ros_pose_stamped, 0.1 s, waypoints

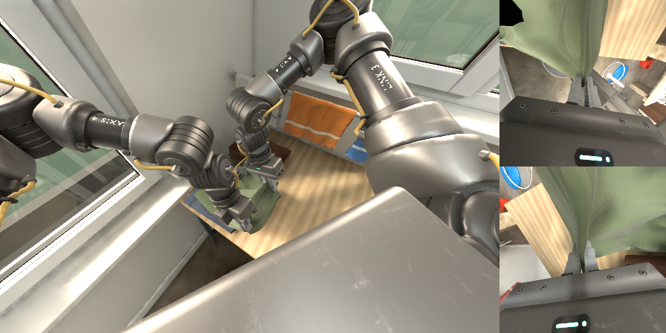R 345 -220 234, -36 -20 -91, 80 44 -41, 8. L 261 -85 251, -35 -19 -92, -80 -45 40, 8. Base. Head -25 53. Camera 118 -32 723, 55 -26 -79, -42 -91 0
right_pose: {position: {x: 0.3454, y: -0.2197, z: 0.2344}, orientation: {x: -0.496, y: -0.843, z: 0.180, w: 0.107}}
right_gripper: {position: 0.0077}
left_pose: {position: {x: 0.2613, y: -0.0854, z: 0.2512}, orientation: {x: 0.845, y: -0.494, z: -0.105, w: 0.176}}
left_gripper: {position: 0.0077}
base: {forward: 0.0000, left: 0.0000, turn_left: 0.000}
head: {pan: -0.436, tilt: 0.918}

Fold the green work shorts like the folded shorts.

right_pose: {position: {x: 0.3780, y: -0.1852, z: 0.2344}, orientation: {x: -0.486, y: -0.848, z: 0.181, w: 0.105}}
right_gripper: {position: 0.0056}
left_pose: {position: {x: 0.2785, y: -0.0603, z: 0.2512}, orientation: {x: 0.868, y: -0.452, z: -0.099, w: 0.181}}
left_gripper: {position: 0.0068}
base: {forward: -0.0110, left: 0.0005, turn_left: -0.100}
